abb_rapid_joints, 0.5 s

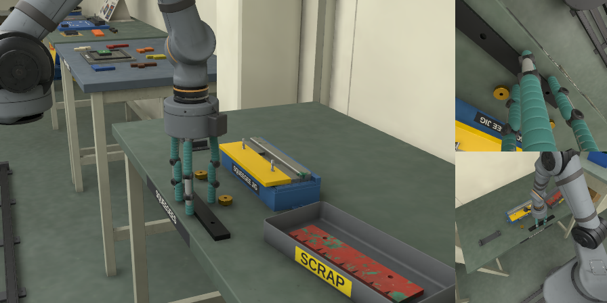R joints 31 -39 35 127 -5 21 93, 491 -34 17, 0 0 -100, -100 0 0, 58. Torso joints 780. Base. Camera 181 -938 467, 36 86 -35, 92 -39 0
MoveAbsJ [30.6,-39.4,34.8,127.2,-4.8,20.7,93.4], vmax, fine, tool0;
g_MoveTo 58.2;
Set_torso [779.8];
Set_base [0.0,0.0,0.0];

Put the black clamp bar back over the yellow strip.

MoveAbsJ [30.6,-39.4,34.8,127.0,-4.7,20.9,92.8], vmax, fine, tool0;
g_MoveTo 34.2;
Set_base [0.0,-0.1,0.0];
